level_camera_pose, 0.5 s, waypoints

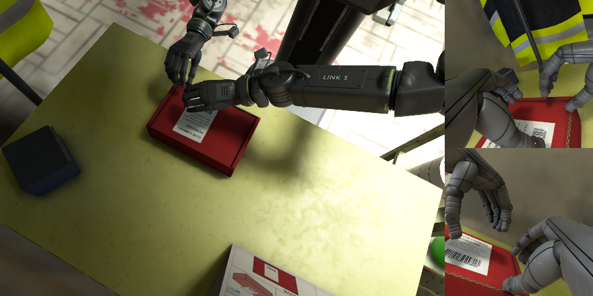R -42 624 397, -12 71 -69, -50 -65 -58, 29, tips 8 13 105, 17 54 105, 3 54 105, -11 54 102, -23 57 92. L -5 604 348, -39 88 26, 91 34 22, 59, tips 15 0 104, 18 -72 105, 3 -71 106, -10 -73 102, -23 -74 92. Base. Camera 730, 7 94 34, 100 -8 0
R489656349488571431450435442029t500500500i500500500m500500500r500500500l500500500 L499651337461588526591534522059t500500500i500500500m500500500r500500500l500500500 B500500500

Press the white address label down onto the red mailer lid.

R473645364488571431450435443018t505511499 L525639331461588526591534521052t498494500r500501500
